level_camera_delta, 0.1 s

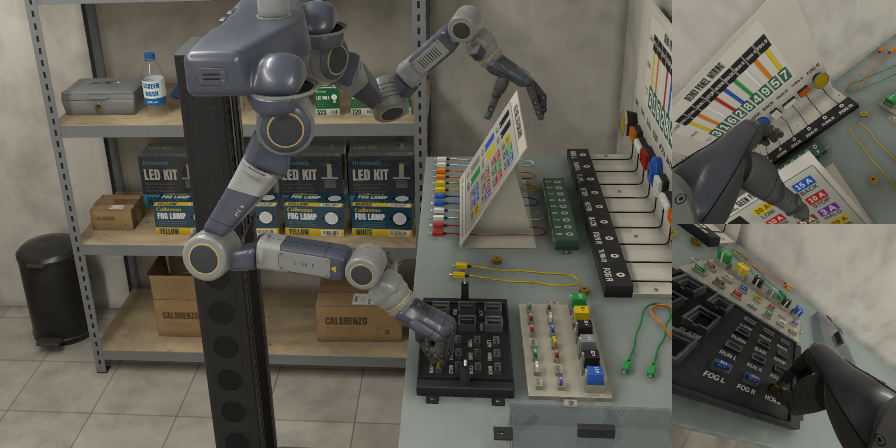R 143 1001 1479, 8 100 -2, 96 -8 -28, 0, tips 15 39 124, 17 53 126, 6 45 63, -10 43 56, -22 41 51. L 373 712 2030, 0 100 0, -99 0 13, 96, tips 15 12 123, 21 -106 124, 4 -106 125, -13 -107 122, -28 -104 102. Base. Camera 1035, -2 43 90, 100 5 0

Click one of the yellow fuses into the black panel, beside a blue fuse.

R498506500500500501500t504521491i504477490m500500500r500500500l500500500 L500500499500500500500 B500500500
